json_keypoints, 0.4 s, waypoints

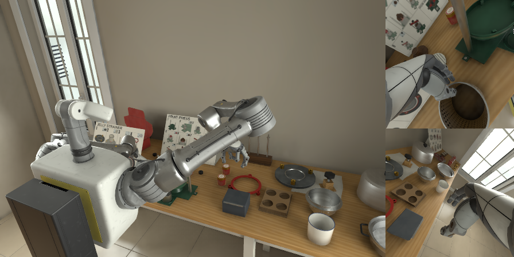R 521 -361 341, 0 0 -100, 1 -100 0, 69, tips 12 8 134, 26 93 135, 7 93 135, -11 44 71. L 591 254 63, -32 12 -94, -88 32 34, 19, tips 15 -32 135, 25 -67 136, 7 -68 136, -11 -44 71. Base. Camera -455 -686 995, 80 43 -43, 44 -89 -6
{"right": {"points": [520.6, -361.8, 461.2, 520.6, -316.6, 341.4, 521.3, -405.9, 341.0], "thumb": [11.5, 7.7, 134.2], "index": [26.0, 93.1, 135.4], "middle": [6.7, 93.4, 135.4], "ring": [-10.6, 43.6, 70.9]}, "left": {"points": [629.8, 240.2, 176.2, 574.0, 260.4, 70.0, 608.8, 247.8, 56.7], "thumb": [15.5, -32.2, 134.8], "index": [25.4, -67.4, 135.9], "middle": [6.5, -68.1, 135.5], "ring": [-10.5, -43.5, 71.1]}, "base": [0.0, 0.0, 0.000]}

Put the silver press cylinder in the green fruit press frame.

{"right": {"points": [520.7, -363.1, 460.6, 520.9, -317.6, 340.9, 521.5, -406.7, 340.2], "thumb": [11.6, 8.1, 134.1], "index": [25.9, 93.2, 135.4], "middle": [6.6, 92.7, 135.4], "ring": [-10.6, 43.7, 70.6]}, "left": {"points": [629.6, 240.1, 177.1, 580.8, 257.7, 68.2, 601.6, 250.2, 60.2], "thumb": [16.9, -40.4, 134.7], "index": [25.4, -56.7, 136.0], "middle": [6.5, -60.3, 135.5], "ring": [-10.7, -43.9, 71.2]}, "base": [-0.1, 0.5, 0.000]}
